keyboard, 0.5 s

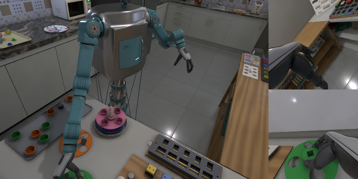R -192 747 288, 52 69 -51, -70 0 -71, 30, tips 16 16 125, 16 79 126, 6 44 65. L 385 579 1030, 0 100 0, -69 0 73, 96, tips 15 12 123, 21 -106 124, 4 -106 125. Base. Camera 1632, 5 61 79, 100 -8 0

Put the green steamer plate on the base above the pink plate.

R> d29 r49 w98 q16 x15 thumb 0 2 -1 index 0 -2 -1 middle 0 1 -1
